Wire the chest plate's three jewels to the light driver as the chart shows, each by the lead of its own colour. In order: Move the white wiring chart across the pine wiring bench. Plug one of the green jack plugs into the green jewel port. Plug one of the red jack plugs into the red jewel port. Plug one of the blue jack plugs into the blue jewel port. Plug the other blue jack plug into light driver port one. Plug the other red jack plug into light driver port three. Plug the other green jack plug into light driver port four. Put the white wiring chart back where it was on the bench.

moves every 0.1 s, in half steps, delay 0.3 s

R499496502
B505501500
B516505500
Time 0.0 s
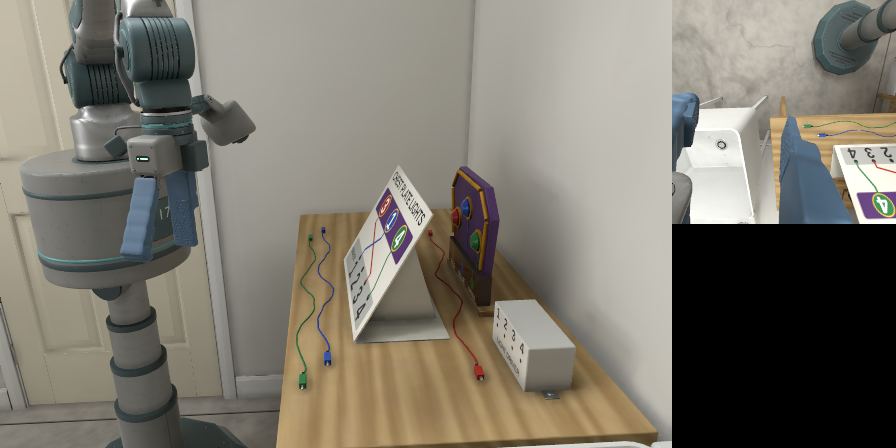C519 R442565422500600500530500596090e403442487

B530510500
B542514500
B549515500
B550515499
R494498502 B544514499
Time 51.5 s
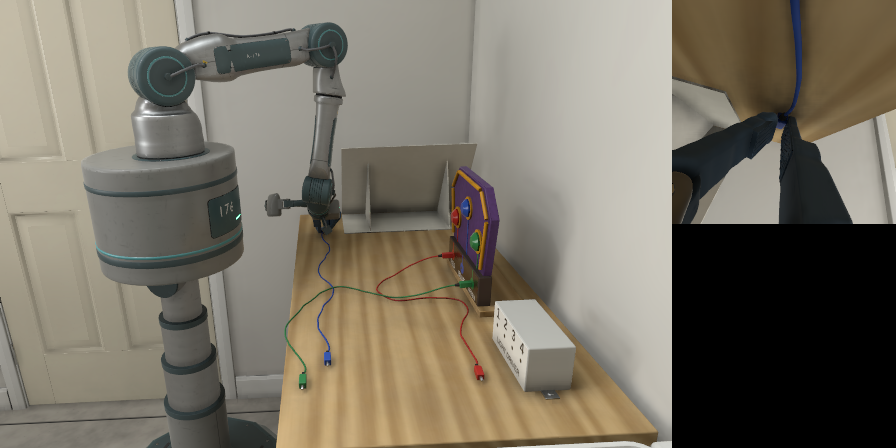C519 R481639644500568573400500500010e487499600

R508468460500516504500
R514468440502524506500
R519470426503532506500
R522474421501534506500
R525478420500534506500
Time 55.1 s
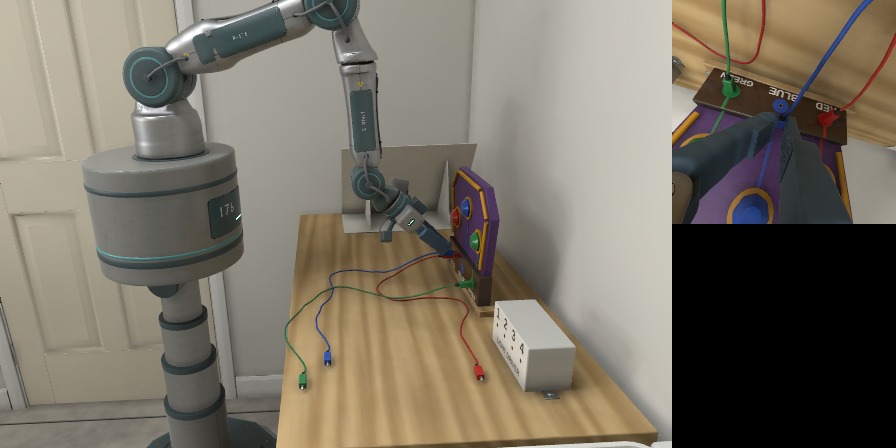C519 R559618539573568503495500600010e495479539

R504538498
R504532498500500496500
R506522500
R502510500500498498500
hold
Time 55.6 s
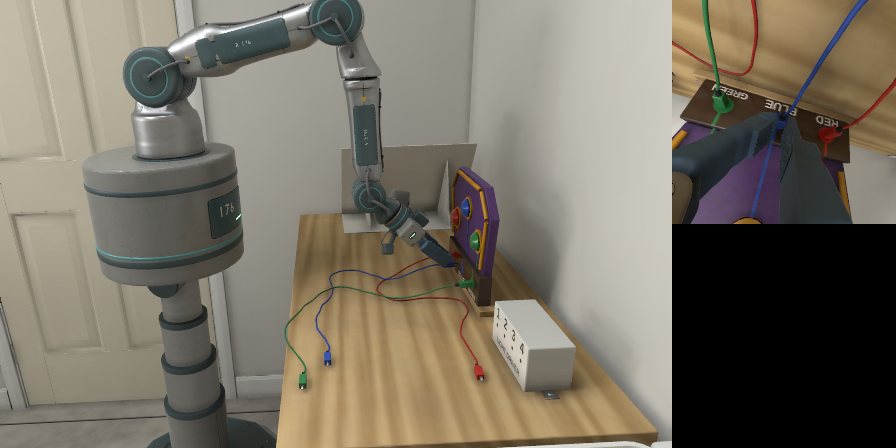C519 R560626539574568503495500600010e497487538

hold
hold
R500496500
R504496500
R508496501500502498500
R510496501
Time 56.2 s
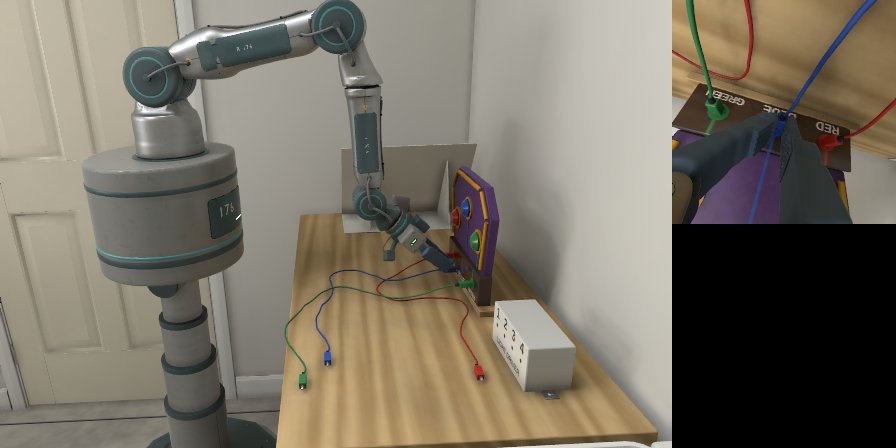C519 R561628539574567504494500600010e498491538

R508496501
R510496501
R512496501
R514496501
R516496499
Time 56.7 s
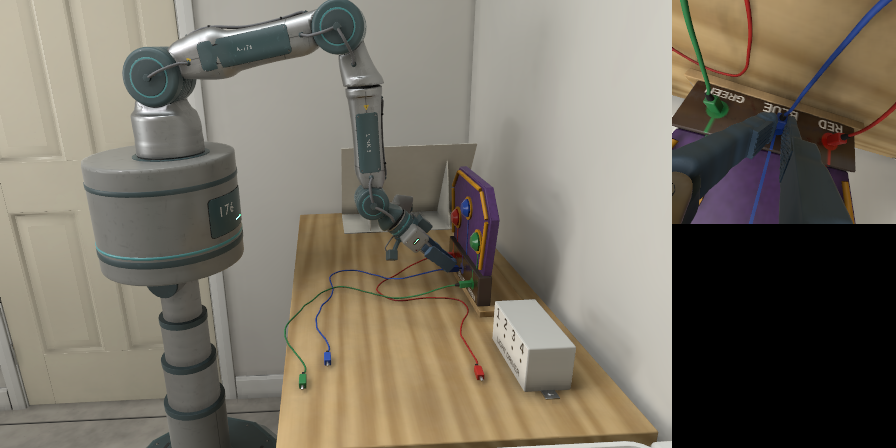C519 R563628539575566503495500600010e498491539

R520496499
R522496500
R520498499
R498498500500500498500
hold
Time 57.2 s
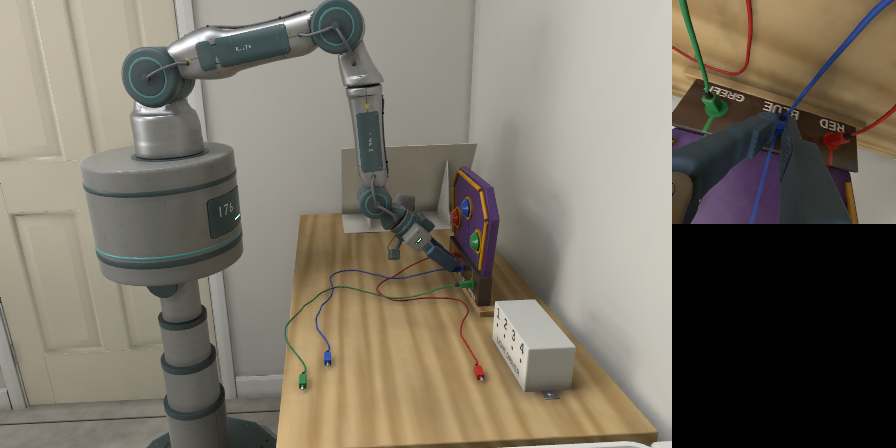C519 R564628539574567503495500600010e498491539

hold
R500498500
hold
hold
R498498500500500498500
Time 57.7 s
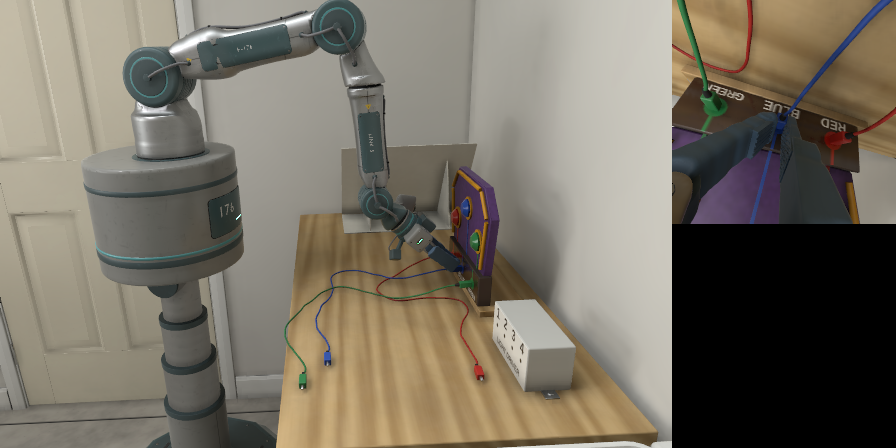C519 R565628539574567504495500600010e498491539

R496498500
R494498500
hold
hold
R496496502500500500510
hold
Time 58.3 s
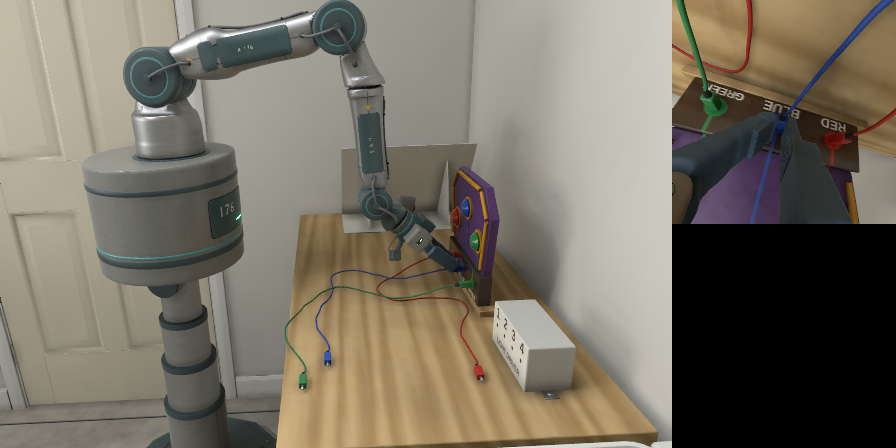C519 R564628539575566504495500600010e498492539

hold
hold
hold
R500498500
hold
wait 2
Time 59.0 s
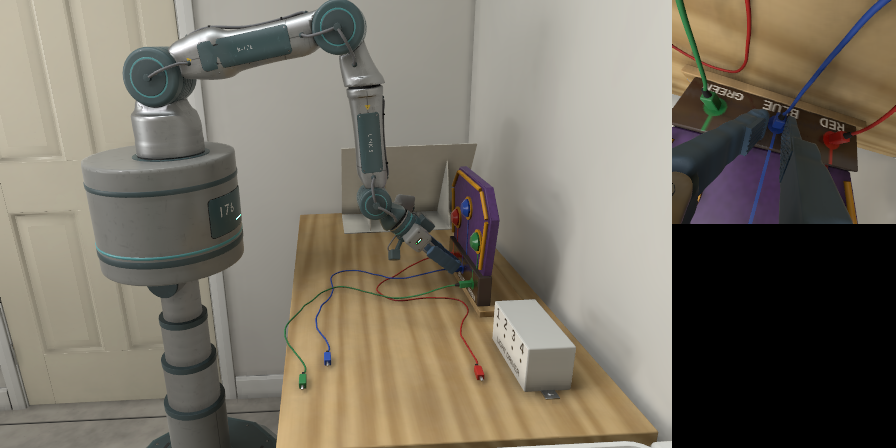C519 R564628539575566504495500600021e498491539

R490488499500502500500
R484476497500504500500
R483462489500512498500
R481456477502520498508
R481452469504526496500
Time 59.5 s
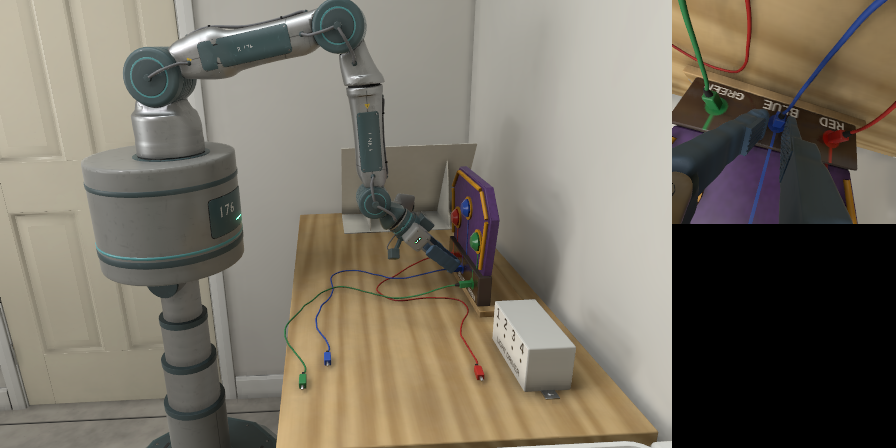C519 R563627539575566503496500600021e498491539

R481452463504532496500
R477458456504534498500
R472462453504536497500
R465468448503536497500
R460476447501536497500
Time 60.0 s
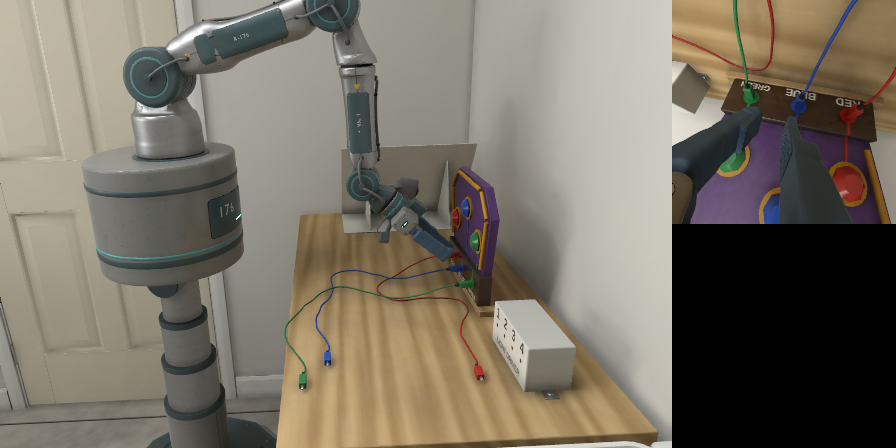C519 R559615532576564488518497598029e495480541

R453486443502536499500
R447498441501536502500
R438508437500538503500
R433518434500538503500
R428526431500536506500
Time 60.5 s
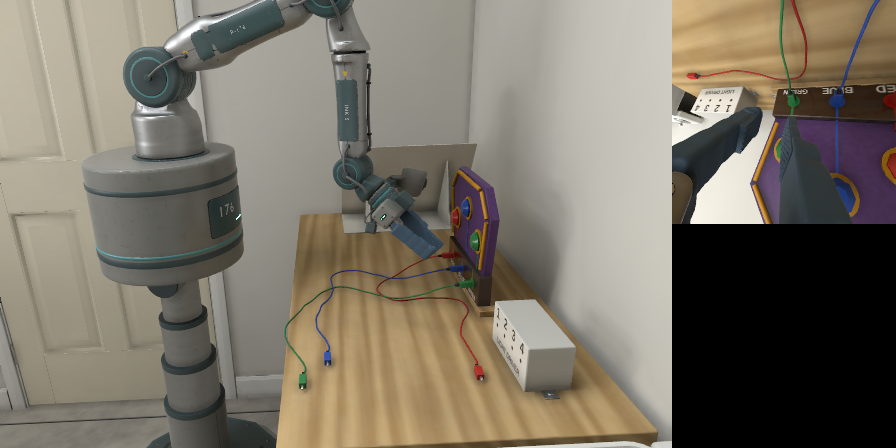C519 R548610518569564466549494587029e493473541

R425532431500536506500
R423534430501536506500
R422536431500536507500
R424534430498536506500
R427530432498536503500
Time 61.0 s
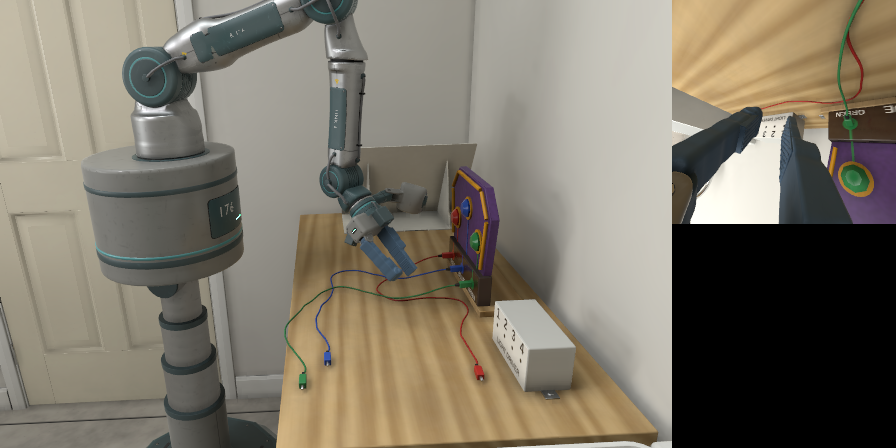C519 R530616500551567446575496566029e493477536

R429526430499536502500
R431524433499536502500
R433522433497536501500
R436522435497536501500
R438522439499534502500
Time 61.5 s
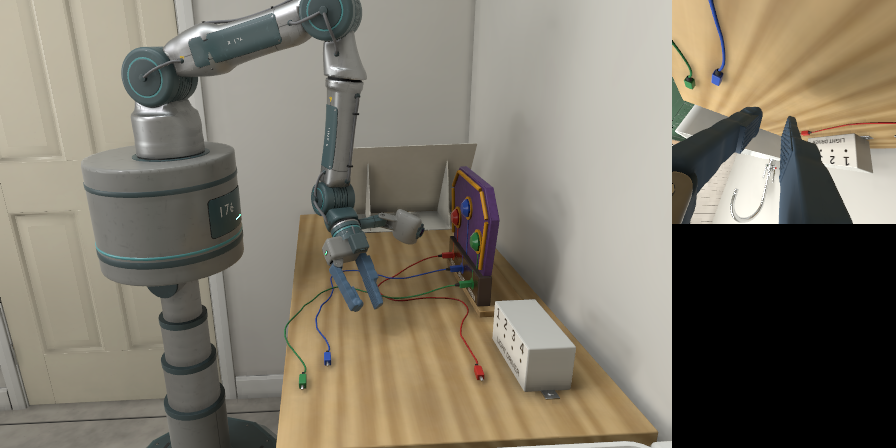C519 R510625481528569433593499538029e494485525

R442522447500530500500
R454518460500524500500
R468512475500516502500
R483506489500508502500
hold
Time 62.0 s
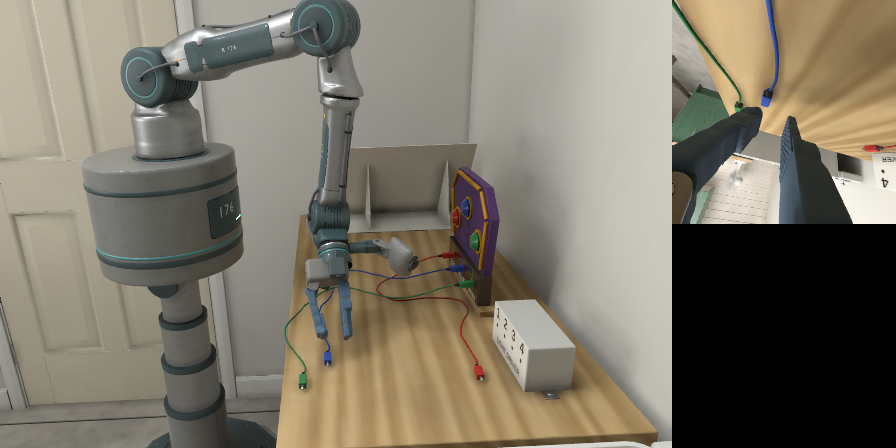C519 R494631465506568427600500508029e492491513

R498498500
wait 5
R498498504
hold
hold
hold
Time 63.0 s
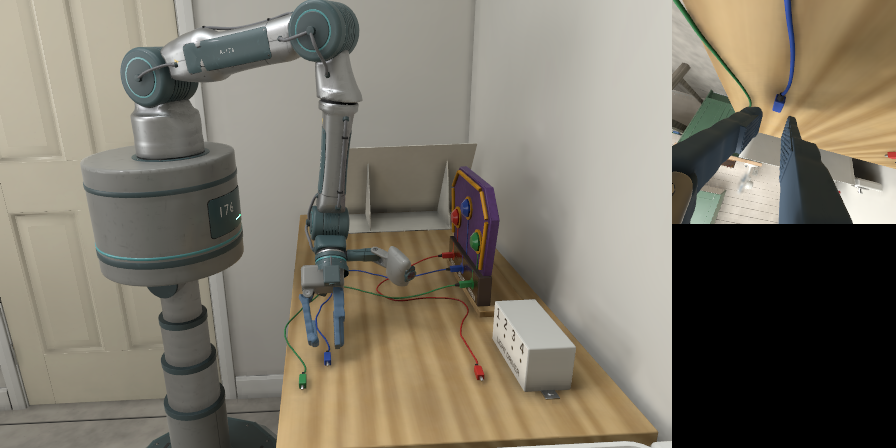C519 R491633462502569427600501503029e491494509

R498498502
R496502504498504500500
R496504504
R496506502500504498500
R496506502500504498500
R496508502
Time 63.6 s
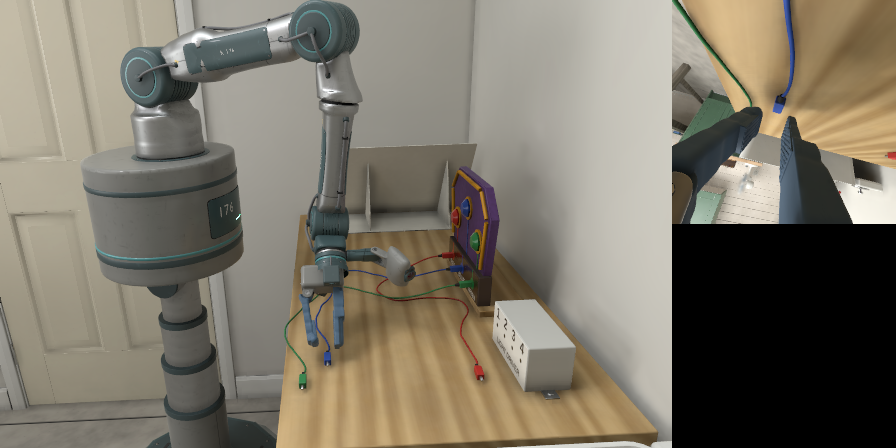C519 R491634463501568427600501502029e491494510

R498508502
R498508502
R500508502
R500506500
R498506500
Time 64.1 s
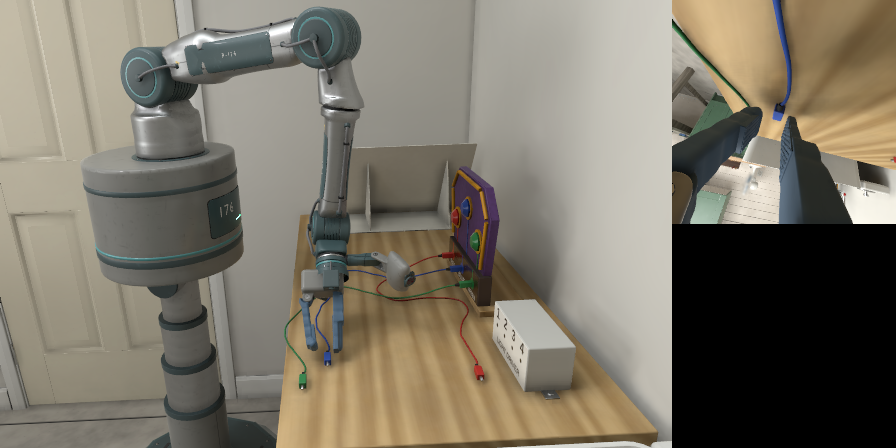C519 R490636463499568427600500499029e492497510

R498506502
R498504502
R498504502
R498498502
hold
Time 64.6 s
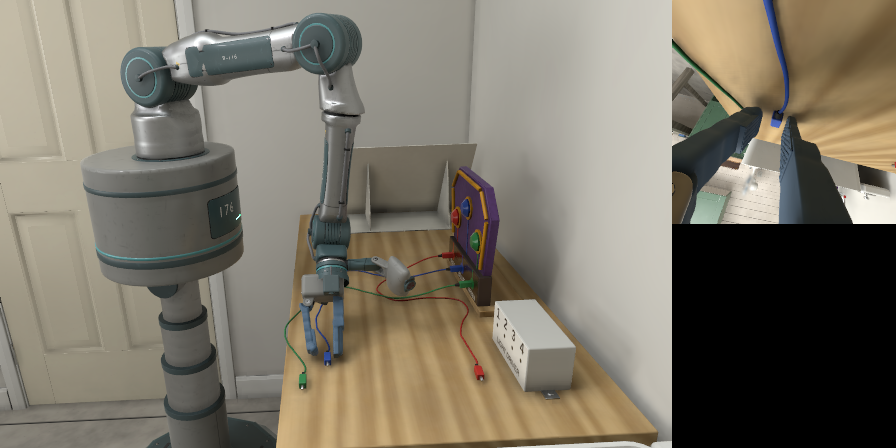C519 R490639463499568427600500499029e492499510

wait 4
R494498498
R488498498500500500472
hold
hold
hold
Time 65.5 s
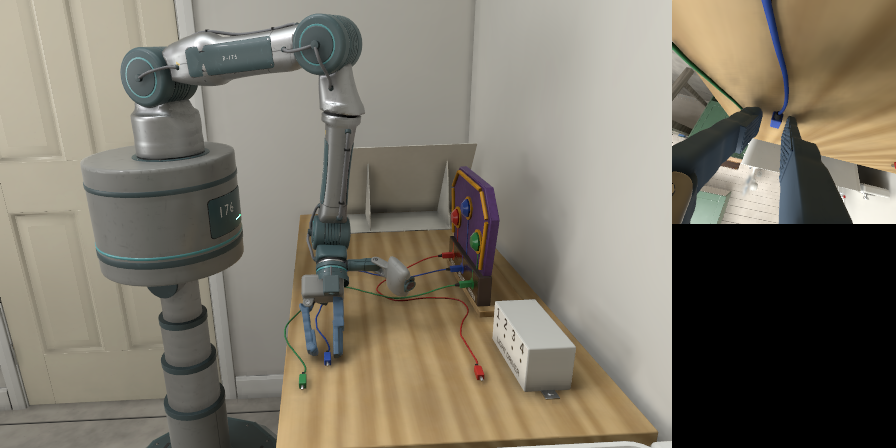C519 R490639463499568427600500499029e492499510

hold
hold
hold
hold
R504484500500496500500
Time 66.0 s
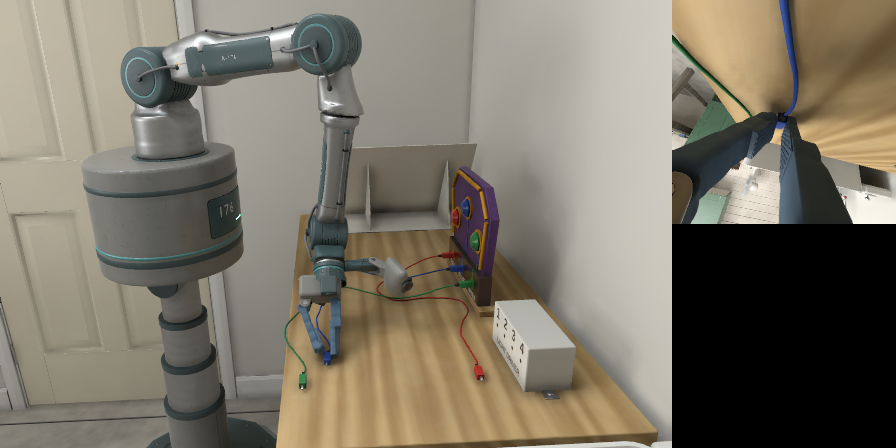C519 R489639463499568427600500499011e492499509

R514472500502490500500
R530470500502482500500
R546474500502472500500
R558478502500466500500
R562478505500464500500
R561480509502462500500
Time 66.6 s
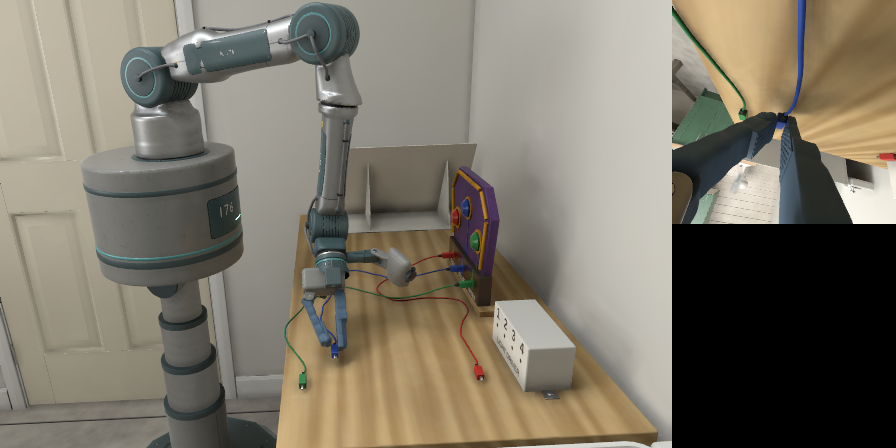C519 R494634463507569428600500509011e491495509

R560482509502460501500
R560482510501460498500
R558482512501462498500
R557484514501462498500
R556484513502462497500
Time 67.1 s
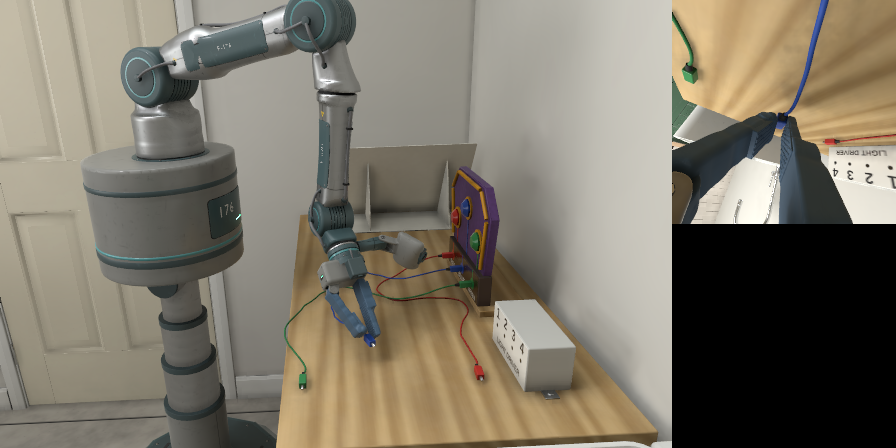C519 R511629464530570435590501543011e489489508

R556486512502462497500
R553488511503462497500
R554488510501460499500
R553488510501460499500
R552486510503462498500
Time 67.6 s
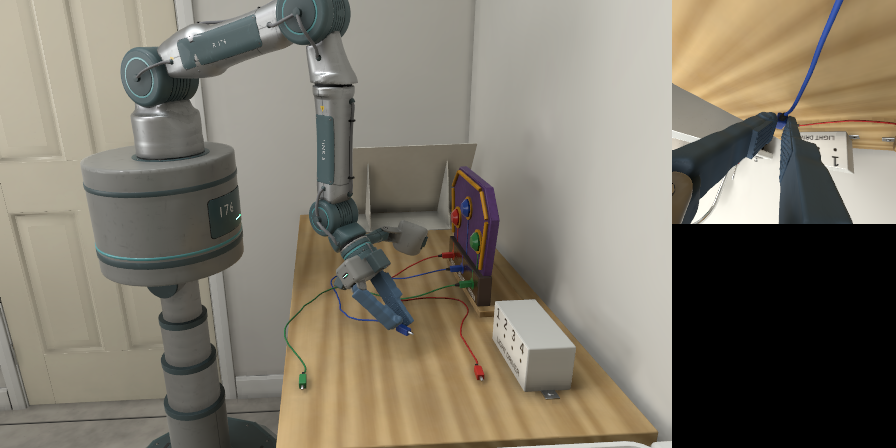C519 R527626467552569450570499571011e486486504

R550486512502462499500
R550484512499462498500
R552484513499462498500
R551484513499462498500
R551482512499462498500
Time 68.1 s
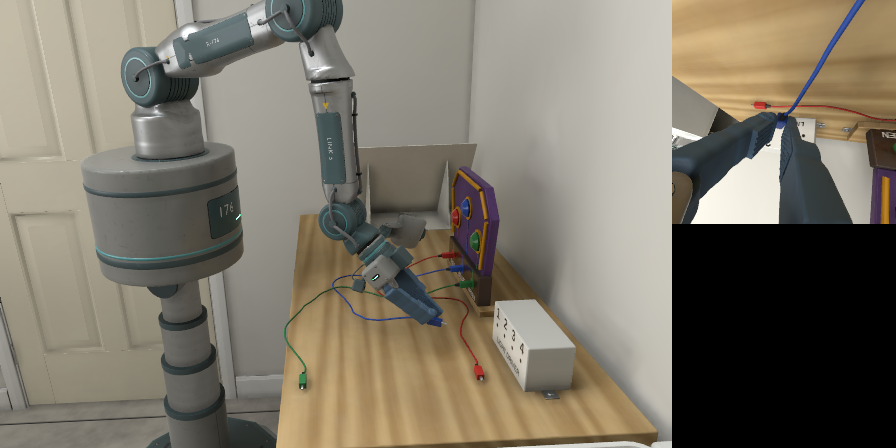C519 R541623470567569472540498592011e483485498

R549482512500462498500
R543486513498466500500
R533490509498476500500
R522490505498484500500
R510494504500490500500
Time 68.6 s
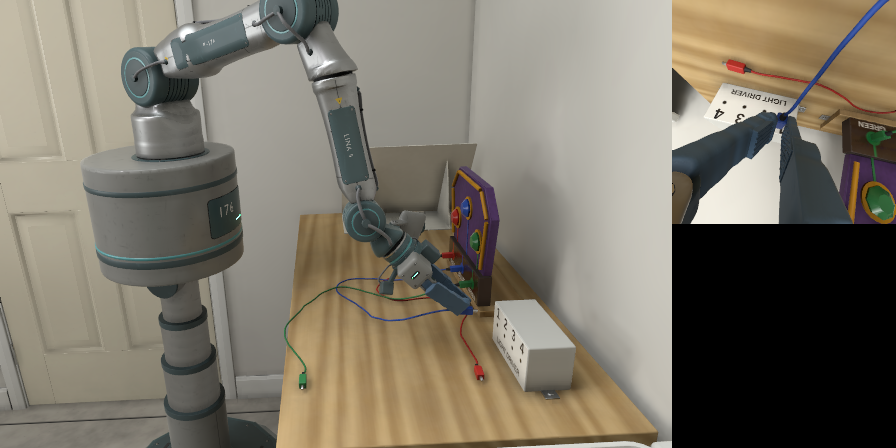C519 R555620473573568496506499600011e480486495

hold
hold
hold
hold
hold
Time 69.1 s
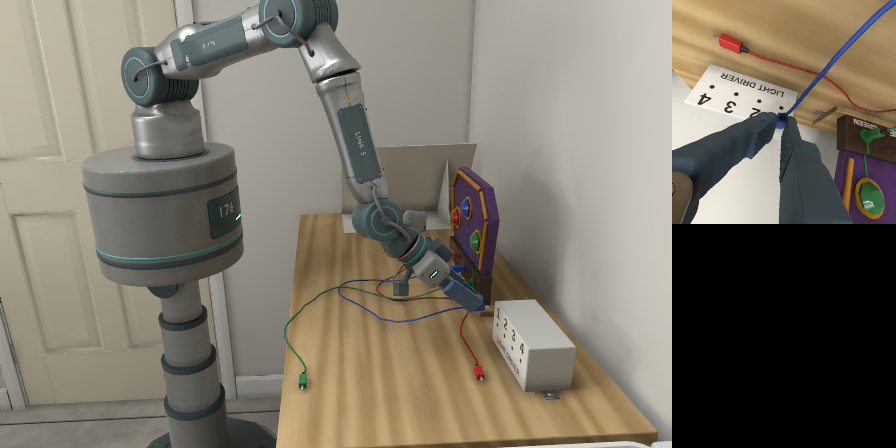C519 R560619474573568504495500600011e480487493

R500496502
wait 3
R500510504
R502526504
R506538504
R508540503498498498500
R512530503
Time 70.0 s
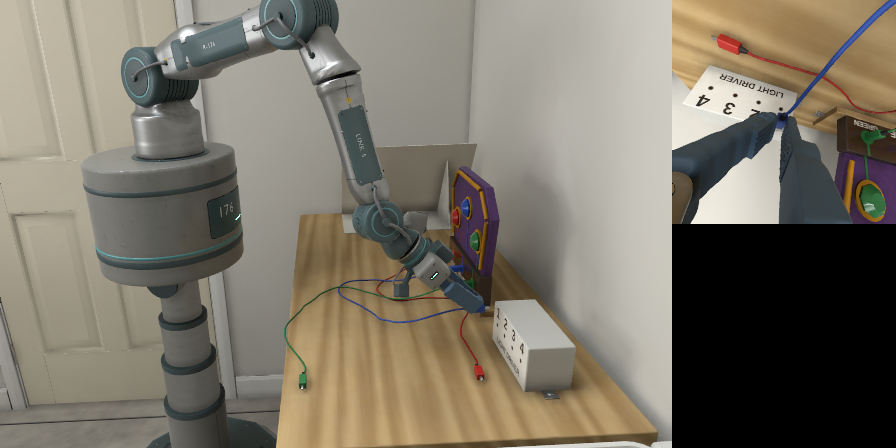C519 R560621474573568504495499600011e480488493

R514518503500500498500
R510506503500500498500
hold
hold
hold
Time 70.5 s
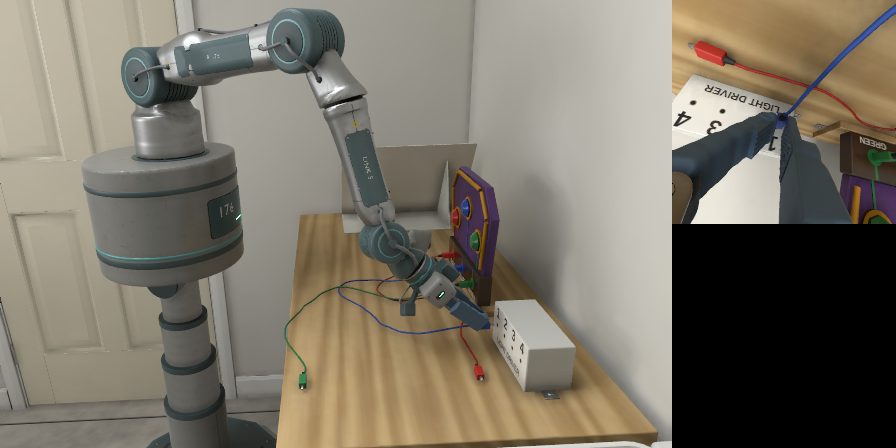C519 R563629474574567505494500600011e483498493

R502498504
R506498505
R508496505
R508496503
R510496503
R512496503
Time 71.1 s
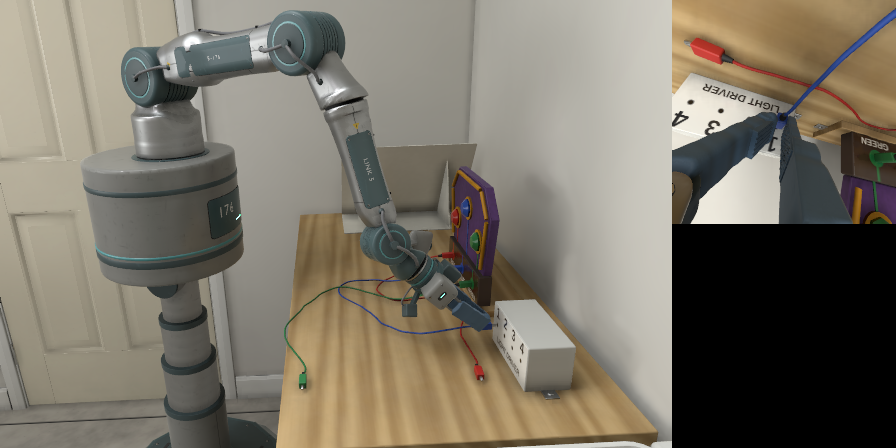C519 R564629474574567505494500600011e483499494

R514496503
R516496503
R518496503
R522496502
R522498502
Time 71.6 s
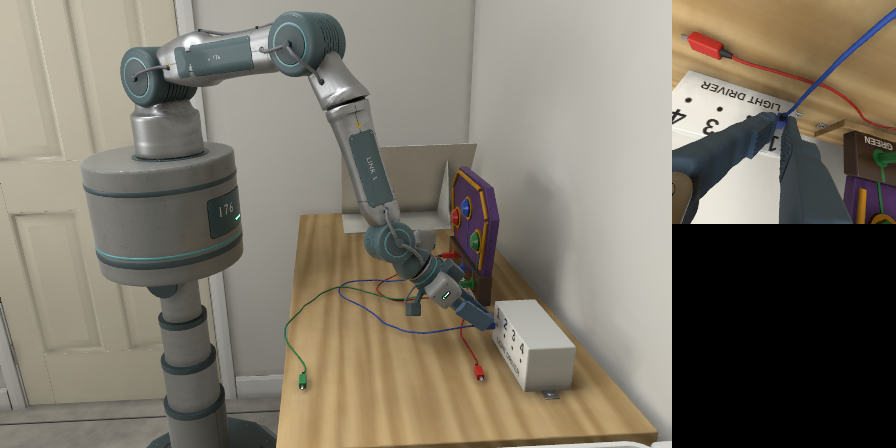C519 R566629474574568505494500600011e483499494

R500498502500500500500
R500498502500500498500
hold
hold
hold
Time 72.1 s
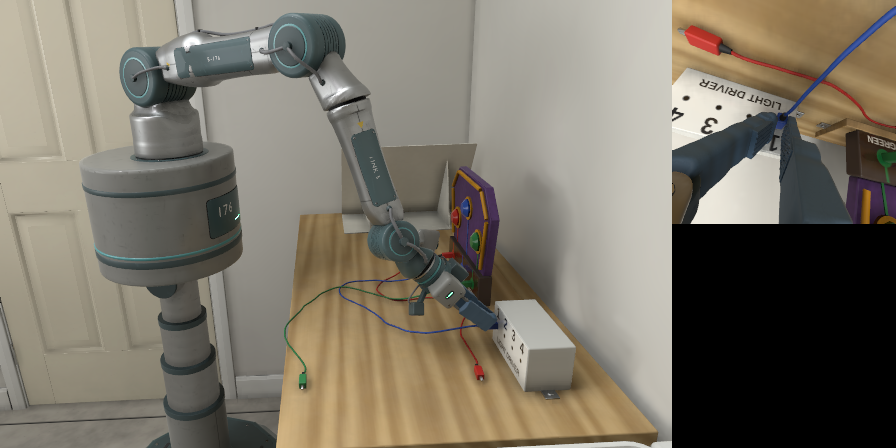C519 R567629474573568505494499600011e484500495

hold
R498496504500500498500
R496496504
hold
hold
R496496504500500498510
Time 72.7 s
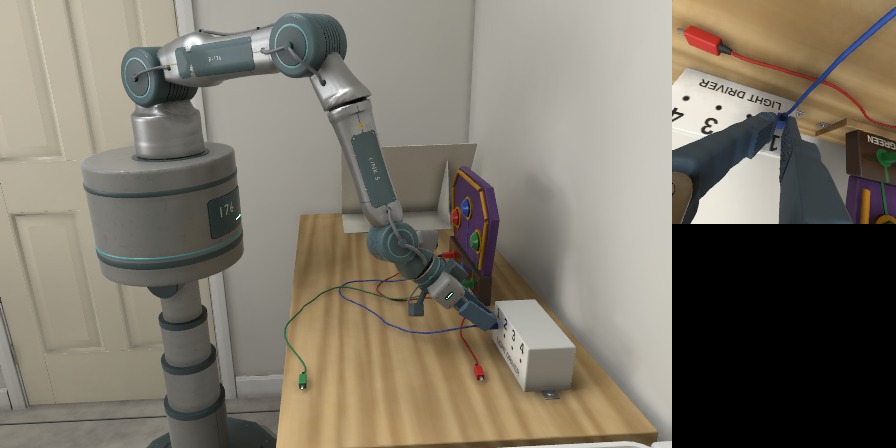C519 R567629474574567505494499600011e484500494

R496496506500500498509
hold
hold
R500498502
hold
hold
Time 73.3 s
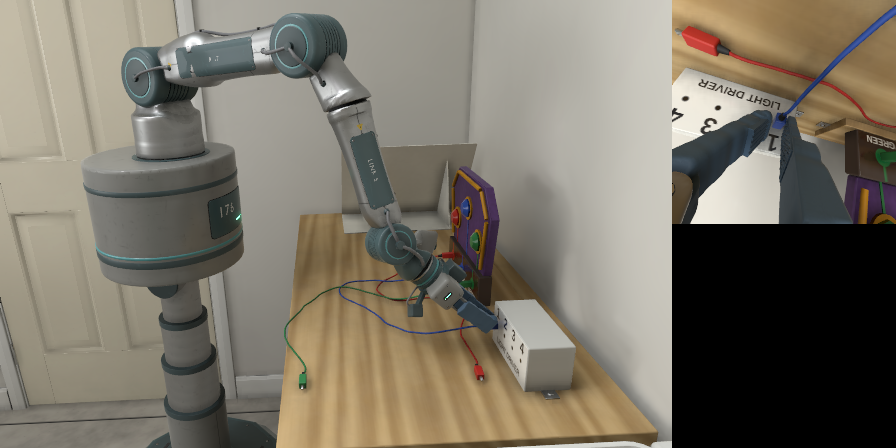C519 R566629475575566505494499600020e484500494

hold
R492484501
R486474501500504500500
R486466495502510498500
R490466491506516494503
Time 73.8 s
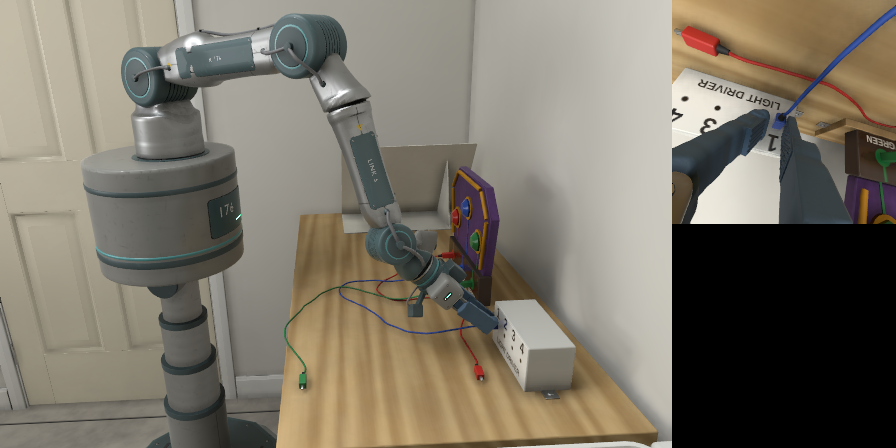C519 R567629475575566505494499600020e484500494

R494466484508522494500
R495466480508526493500
R493466475507530493500
R492468471506532492500
R490470467506534493500
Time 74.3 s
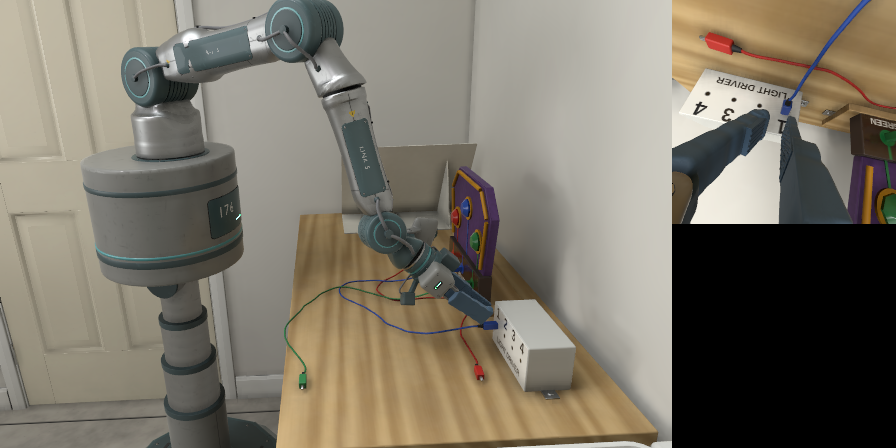C519 R564622472577564499505495600020e482492494

R487476466506536494500
R483482465506536495500
R480490463504536496500
R475498463504536498500
R473504464503536499500
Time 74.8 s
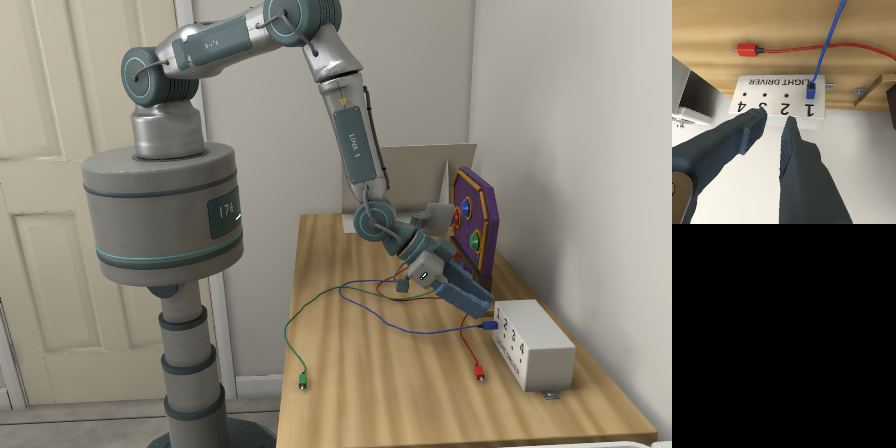C519 R562614463577560479535488593023e482486496

R474512467504536502500
R475520471503536503500
R477526475503536503500
R479530480503536505500
R485530484503536505500
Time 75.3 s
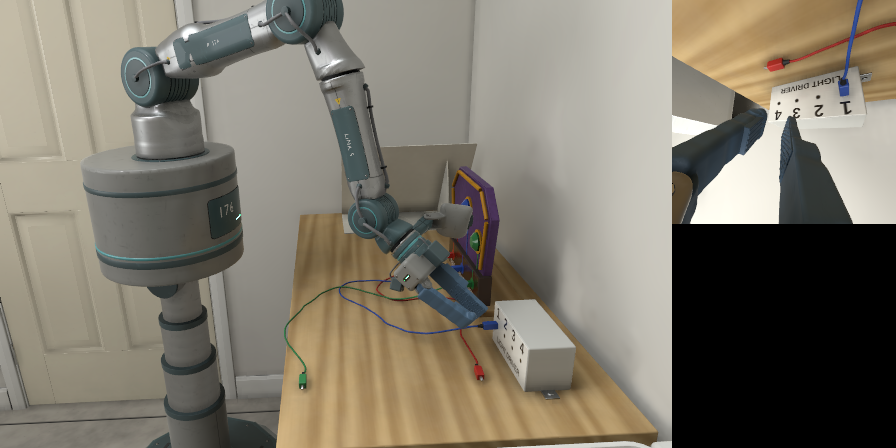C519 R555615453567561458563483576023e483486498

R490530490504536503500
R497524496504536500500
R504518502504536500500
R512514508502536500500
R515512511502536500500
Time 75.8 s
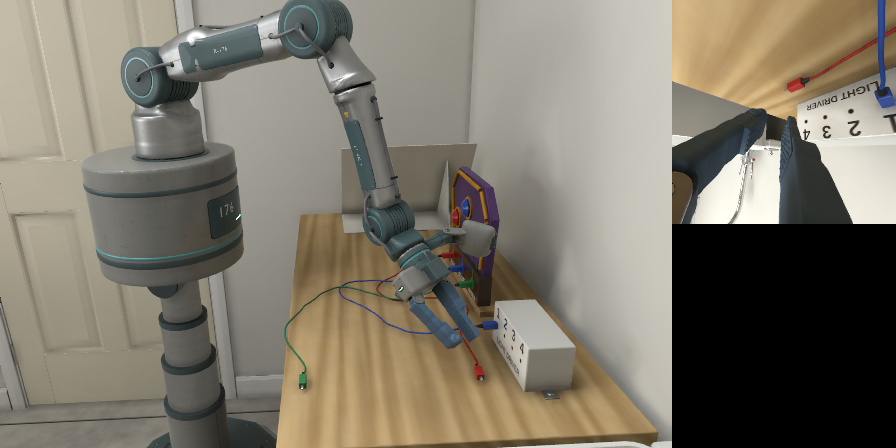C519 R551623447548565441585483550023e487493503

R516510510504536497500
R514512507504534499500
R510512505504532501500
R506514504507530502500
R504512505505522502500
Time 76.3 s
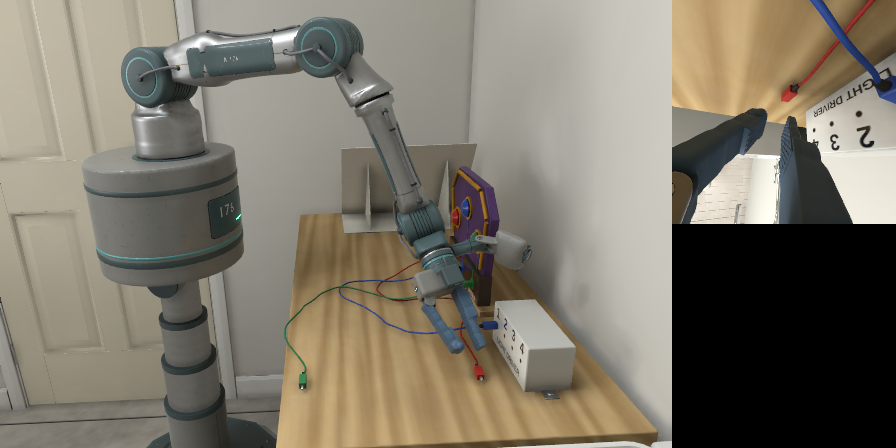C519 R554628448526567431597481518023e493502511

R501508502503514501500
R498502501503508501500
hold
hold
hold
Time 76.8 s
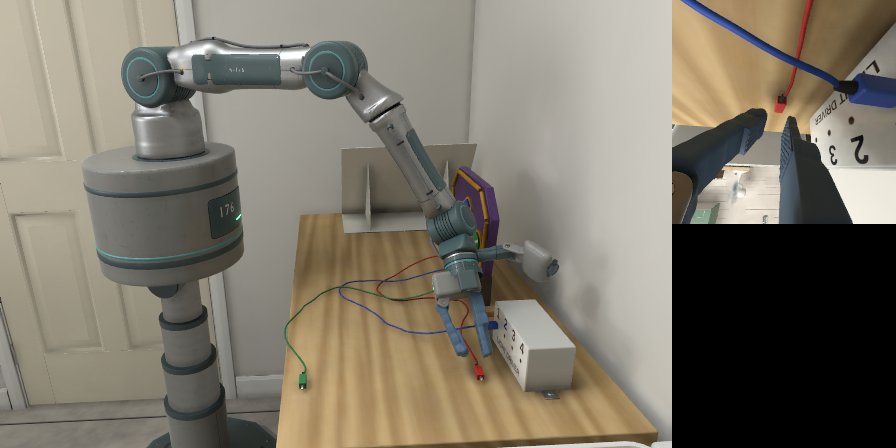C519 R556632449508571430598483494023e495511515

hold
hold
hold
R496498500
hold
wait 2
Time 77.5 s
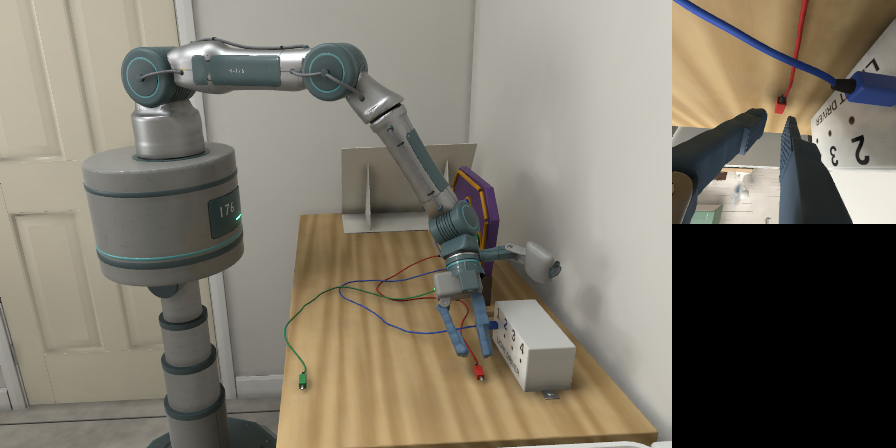C519 R556633449507572430598483493023e495512515

R498498501
R501500502499502498500
R501504502
R501506502499502498500
R499506503
R499506503
R498508501
